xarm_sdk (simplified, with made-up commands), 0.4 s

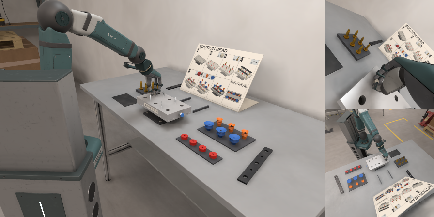R 436 -291 91, 0 0 -100, 77 -64 0, 8, tips 15 35 124, 24 58 126, 7 59 125. Base. Camera -639 -385 511, 90 4 -43, 4 -100 -1
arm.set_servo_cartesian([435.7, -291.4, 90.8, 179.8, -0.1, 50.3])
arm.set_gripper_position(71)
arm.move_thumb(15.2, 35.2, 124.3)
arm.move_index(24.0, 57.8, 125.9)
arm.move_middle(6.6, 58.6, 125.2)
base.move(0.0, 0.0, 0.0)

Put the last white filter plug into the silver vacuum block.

arm.set_servo_cartesian([437.8, -293.3, 99.8, 179.8, -0.1, 50.3])
arm.set_gripper_position(0)
arm.move_thumb(16.2, 42.2, 122.3)
arm.move_index(23.0, 52.8, 123.9)
arm.move_middle(5.7, 54.7, 123.2)
base.move(0.2, 0.0, 0.0)
